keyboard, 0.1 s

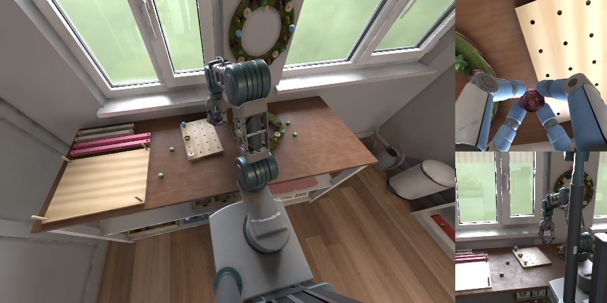R -54 588 607, -1 100 1, -73 -1 68, 26, tips 0 -22 156, 23 0 157, 0 23 157, -22 0 158. Base. Camera 1490, 0 82 57, 100 0 0

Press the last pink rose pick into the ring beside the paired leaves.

> d19 w12 e2 x15
